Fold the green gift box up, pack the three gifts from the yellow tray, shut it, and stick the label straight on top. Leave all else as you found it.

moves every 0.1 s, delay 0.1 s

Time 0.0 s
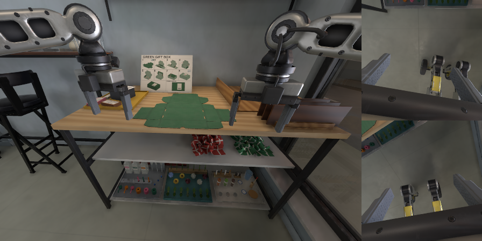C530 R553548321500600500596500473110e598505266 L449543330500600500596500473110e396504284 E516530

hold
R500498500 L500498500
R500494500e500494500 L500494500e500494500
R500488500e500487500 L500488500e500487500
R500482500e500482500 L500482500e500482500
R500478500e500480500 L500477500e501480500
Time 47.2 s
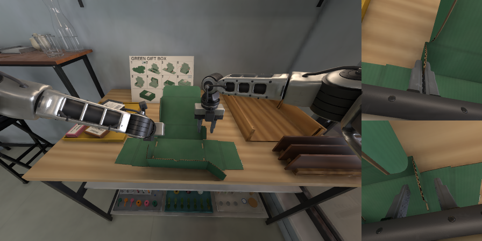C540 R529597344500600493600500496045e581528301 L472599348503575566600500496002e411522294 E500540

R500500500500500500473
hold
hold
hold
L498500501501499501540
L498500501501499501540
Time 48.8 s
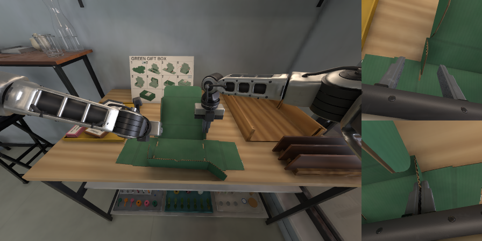C540 R529597344499600493600500496002e581528301 L471590339505575566600500492060e406516289 E500540

R500501493517500499500e518488492 L483481477492515504500
R500502491518500499500e516487492 L482481482492516504500e470494468
R500503491518500499500 L483481489492516504500e474499471
R499504491518500499500 L485481495493517504500
R499505492518500499500 L486479500495517504500
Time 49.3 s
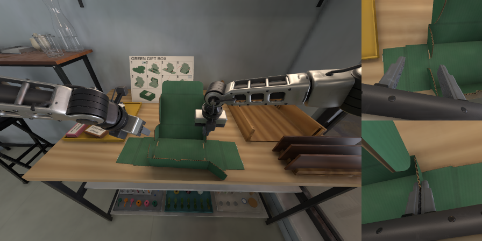C540 R529598341501598522600500495002e589523297 L463579328516584551593504464060e391509274 E500540

R500505492518499499500 L486478502496517504500
R500506492517499499500 L486477502496518504500
R500507493517500499500 L486476502495518504500
R500508493518501498500 L487476502495518504500
R500508494518500499500 L490477503496518504500
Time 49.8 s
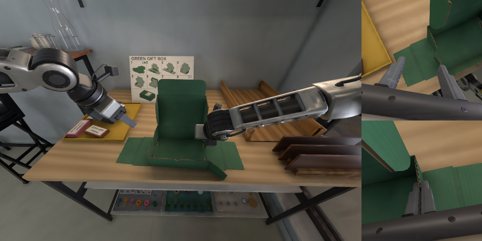C540 R528600336502584554600500496002e592524296 L455566329525590537576506435060e385508264 E500540

R500508495513500499500 L492479503496517504500
R500508498 L495481503496517503500
R500508499500500500500 L500482506497518502500e509492509
L505483512498518501500
L510483519499518500500
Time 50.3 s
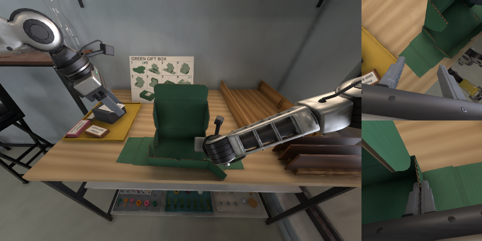C540 R528602335503570571600500496002e590529298 L451554331529593521550504413060e387506266 E500540

L513484524499518499500
L516485526499518499500
L518486526499518499500
L520489523499518499500
L521492517499518499500e530498523
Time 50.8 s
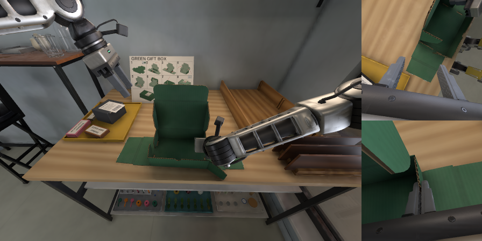C540 R528602334503570571600500496002e590529297 L459545343536593507517501401060e399504280 E500540

L525497510500514499500e527498519
L532503504500507499500e522499514
L539508500500503500500e521499511
L541510499e521499511
L539510499e520500509
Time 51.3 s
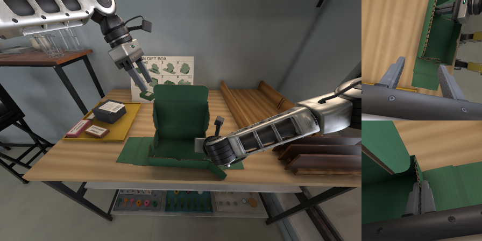C540 R528602334503570571600500496002e590529297 L475544347537593498496500400060e414503290 E500540

L534508499e519500508
L531508499e518501507
L530507500e518500506
L523505500
hold
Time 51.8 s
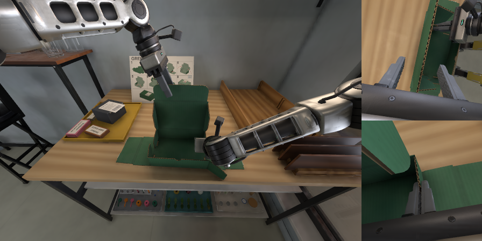C540 R528602334503570571600500496002e590530297 L494549346537593498496500400060e425503295 E500540

L501500501
hold
hold
L500500500500500500460
L500500500500500500460
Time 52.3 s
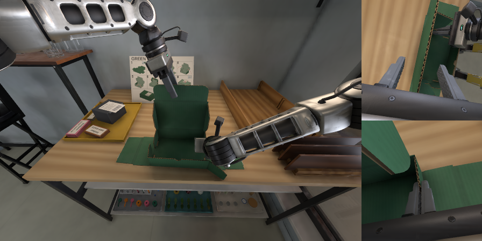C540 R528603334503570571600500496002e590530297 L497549347537593498496500400060e427503295 E500540

L500501501500500500460
L500501501500500500480
hold
hold
L500501505504500499500
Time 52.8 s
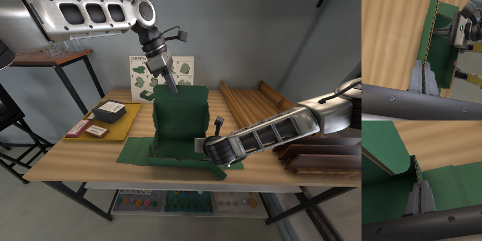C540 R528603334503570571600500496002e590530297 L497549346537593499496500400002e427503295 E500540

L501502513512500499500
L501505520517499499500
L501508524519499499500
L501514529519499501500
L501520533518498502500e504501502
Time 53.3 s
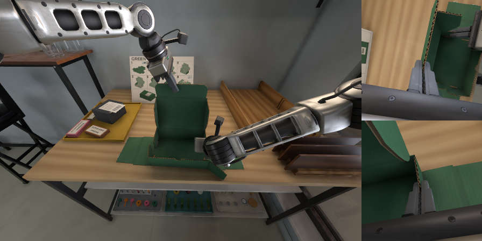C540 R528603334503571571600500496002e590529298 L497551355538590522496525403002e423503294 E500540

L501526534516497504500
L501532534513497507500
L501538531511496508500
L501542527510496507500
L501544520511496506500e519509507
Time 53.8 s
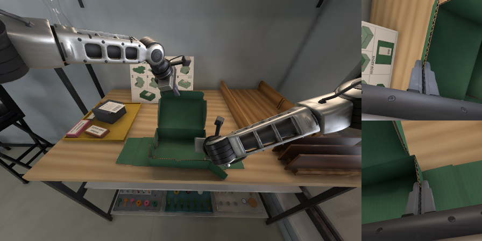C540 R528603334503570571600501496002e590530297 L498565372531583546497549413002e428507297 E500540

L500544513512496506500e518506505
L500541507512497505500e511513506
L501539503511498503500e502524507
L502524499e500518505
L504501496496501501500
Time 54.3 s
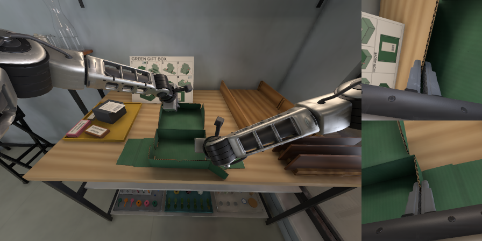C540 R528603334503571571600500496002e590530298 L497584378524574563499566424008e433515301 E500540

L505481494489503500500
L504472496488503499500
L503470496488502498500
L502471492489502497500
L501473489489502496500
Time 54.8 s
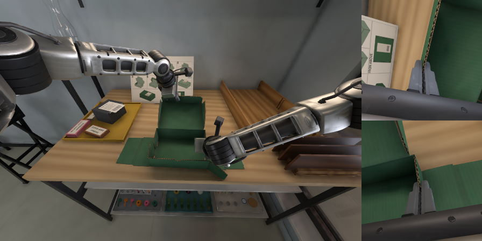C540 R528603334503571570600500496002e590529297 L497571375526585546497548412002e432513300 E500540

L501475487489502496500
L501482490492502496500
L501492495
L500499500499501497500
hold
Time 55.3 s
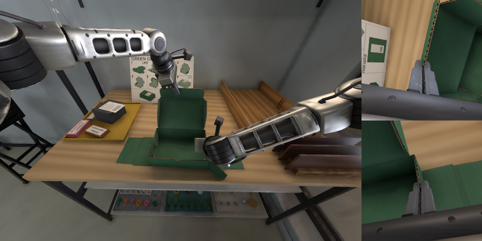C540 R528603334503571570600500496002e590529297 L497561370530589533496536407002e432510299 E500540

hold
L500501501500500498540
L500501501500500498540
L500501500500501499535
hold
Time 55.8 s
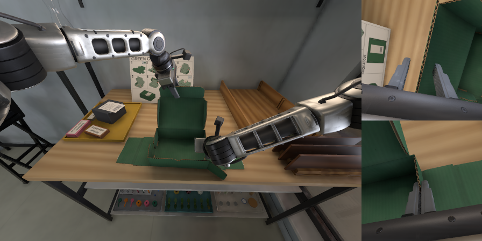C540 R528603334503571570600500496002e590529297 L497561370531589533496536407042e431511299 E500540

hold
hold
L498492499e499492497
L494475494
L488468489499497500500
L483476486498492500500
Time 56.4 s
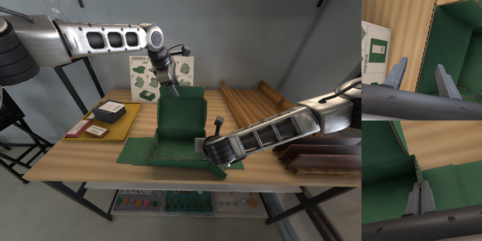C540 R528603334503571570600500496002e590529297 L496556368532589533496536407052e430507298 E500540

L479485484496488500500
L476491482494485500500
L473494481494483500500e480486485
L470496481494483500500e479486483
L469497481494483499500e479490484
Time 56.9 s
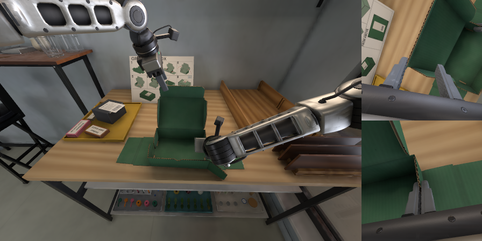C540 R528603334503571570600500496002e590529297 L484547359524591533519529406052e419499291 E500540

L469500481494483500500e479493484
L468504481493483500500e480495484
L467509481493483500500
L465516480494483500500
L464523480494483500500
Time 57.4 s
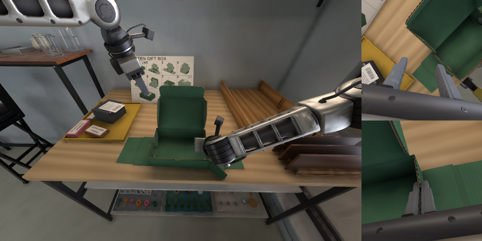C540 R528602334503571570600500496002e590529297 L467548347515595529549518415052e407495281 E500540

L464527481494483500500
L465530483494483500500e480508486
L467532486494483500500e483510489
L470532488494483500500e483519493
L472531491494483500500e485522496
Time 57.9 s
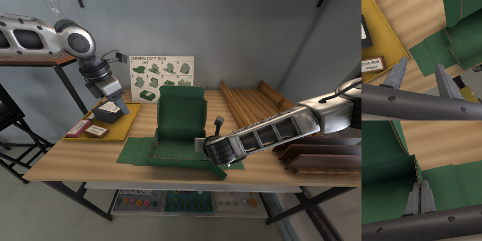C540 R528603334503571570600500496002e590529297 L447563337507597522574510434052e395501273 E500540

L475529494494483500500
L477530495494483500500e491519499
L477531496494483500500
L478532497494483500500
L480533498494483500500e496517502
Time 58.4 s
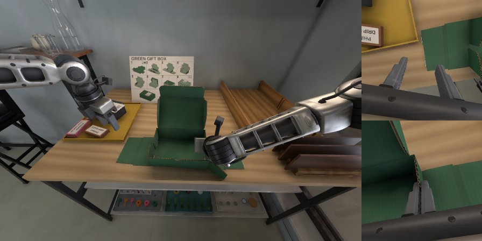C540 R528603334503571570600500496002e590529297 L433580333502599512592503461052e388512271 E500540

L484534499494483500500e497521504
L487534499495484500500e500515505
L491537500496487500500
L494543501497491500500
L497540500498495500500e503521508
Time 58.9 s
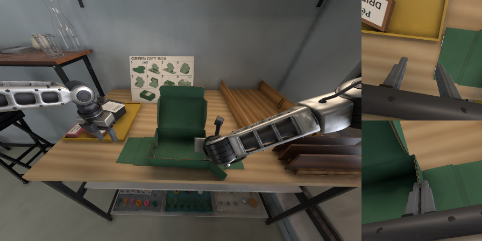C540 R528603334503571570600500496002e590529297 L425599332500600502600500490052e388520274 E500540

L502527500e501518504
L507514500e503510505
L511505500e504502505
L510502500
L506502500
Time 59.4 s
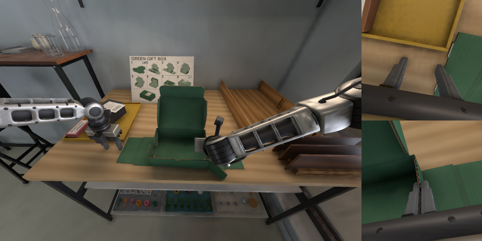C540 R528603334503571570600500496002e590529297 L427612332500600500600500495052e390527278 E500540

L504500500499500495500
L506496500499500488500
L507493500499500483500
L509490500499500480500
L512490500499500480500
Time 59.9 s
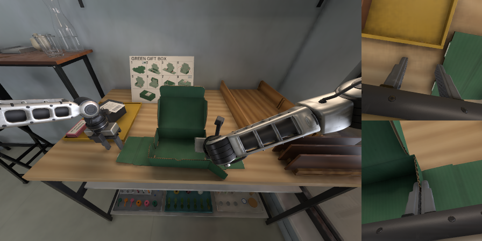C540 R528603334503571570600500495002e590529297 L428610332514599499599486496051e387529274 E500540

L515491500500500480500
L520492500500500480500
L526495500499501480500
L531498499499501480500
L531499499499500482500e502510502
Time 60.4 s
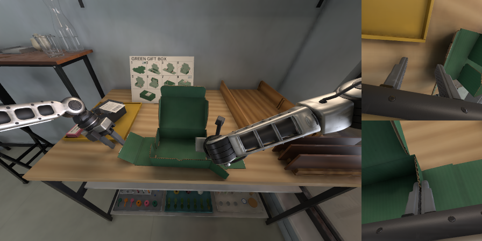C540 R529603334504571570600500495002e590529297 L435605331548588498587452496051e384534270 E500540

L529497499499500483500e503507504
L531496498499500482500e503511503
L532498498499500483500
L530497498499501484500
L529495499499500488500
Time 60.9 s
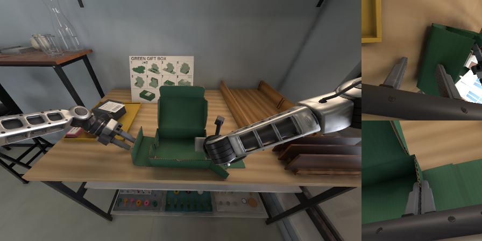C540 R529603334503571570600500495002e590529297 L451604330574567497567426497052e385540271 E500540

L527492499500500493500
L526487499500500498500
L524485499500500502500
L524484499500500504500e504486508
L524488499500500505500e506485510
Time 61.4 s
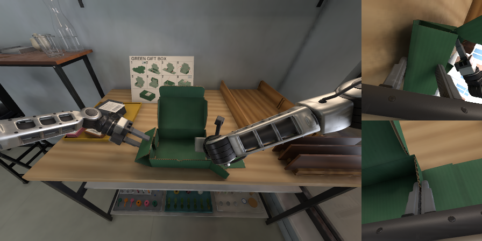C540 R529603334503571570600500495002e590529297 L466598330581558497558419497052e387542273 E500540

L524492499502499507500
L520498500504497511500
L513502502506495514500
L507505503507494515500
L503506504508494516500
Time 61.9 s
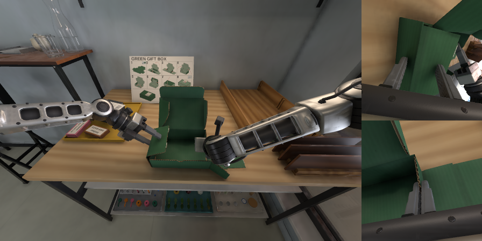C540 R528603334503571570600500495002e590530297 L476595330569572504572431496052e391532279 E500540

L502507504509495516500
L501506504510495515500
L500506503510495515500e517481511
L500509503510495515500e515494511
L500510504511495515500e515500512
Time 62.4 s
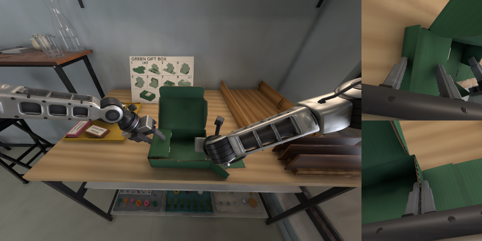C540 R528603335503571570600500495002e590529298 L477597331544586524589456494052e398519284 E500540

L499508505512495515500
L497508505512496514500
L495508505512497514500
L493509505512497515500
L492511505511498514500
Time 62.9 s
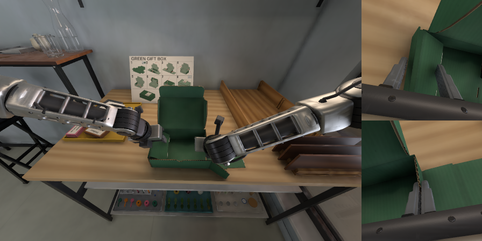C540 R528603335503571570600500495002e590529297 L477600333519587546598482494052e406518290 E500540

L489513504508499511500
L489510503505499507500
L493506501502499504500
hold
hold
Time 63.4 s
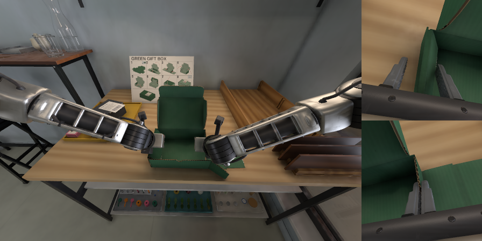C540 R528602334503571570600500495002e590529297 L473605335504582558600499495052e411521294 E500540

hold
L499501501500500500460
L499501501500500500460
L498500501500500501476
L499500501
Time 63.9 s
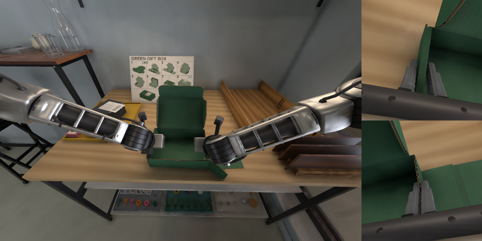C540 R527602334502571570600501497002e590529297 L473605334504582557600499495017e411522294 E500540

hold
hold
L502500500500501499500
L501501500
L501502500
L501502499
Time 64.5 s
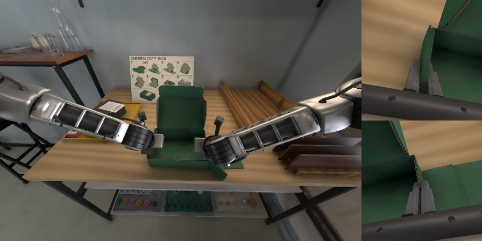C540 R528603334502571570600501497002e590529297 L472605335502582558600500496009e411522294 E500540

L501505499
L501510499
L501515499
L501520499e498518501
L500522499e497522500
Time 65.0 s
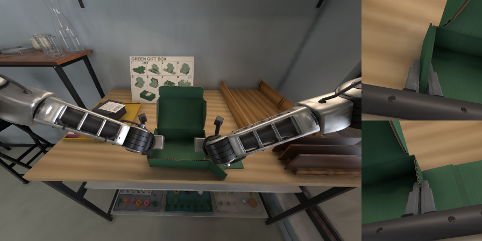C540 R528603334502571570600501497002e590529298 L472607335502581558600500496009e411524295 E500540

L500525499e497523500
L500526499e500520501
L500525499e500516501
L500521500
L500514500
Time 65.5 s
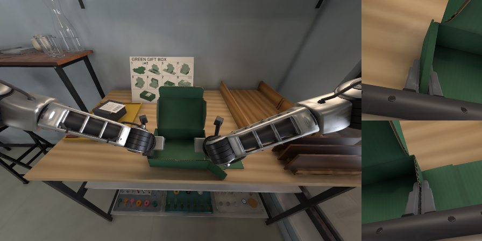C540 R528603335502571571600501496002e590530298 L473609335502582557600500497010e410528295 E500540

L500511500
L500510501
hold
hold
R500501501500500500500
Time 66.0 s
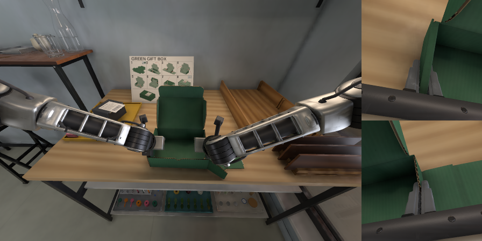C540 R528602334502571571600501497002e590529298 L472609335502583556600500497009e410528294 E500540

hold
hold
hold
hold
R500501502500500500540
R500501502500500500540
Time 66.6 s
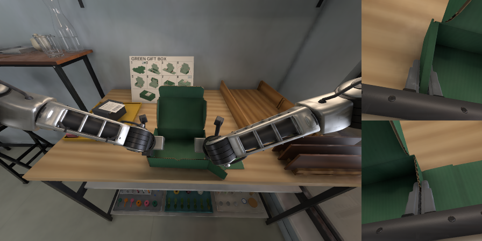C540 R528602334502571570600500496005e590529298 L473609335502583556600500496009e409528294 E500540

R500501502500500500532
hold
hold
hold
R500495498498500500500
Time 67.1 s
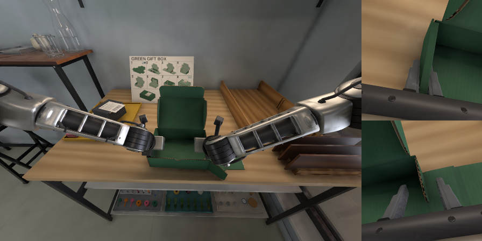C540 R528602334502571571600500496052e590529298 L473609335503583556600500496009e409528294 E500540

R501482492497500500500
R502475487494500500500
R502477485488500500500
R504480484483500500500
R505483482482500501500
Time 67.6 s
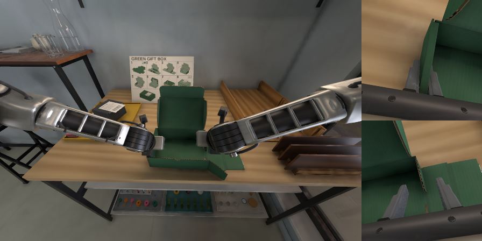C540 R529592328502580560600500496052e593522295 L473609335503583556600500495009e409528294 E500540

R506487479482500501500
R507492476482500501500
R509498472481500501500
R511503466481500500500
R512508463482500500500
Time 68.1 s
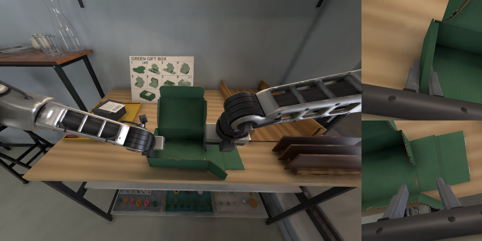C540 R533587314501596530600500497052e601516289 L473609335503583556600500495009e409528294 E500540

R511514462482500501500e512505491
R511521469484500501500
R509529482488500500500
R510534496492500500500
R512532508496500500500
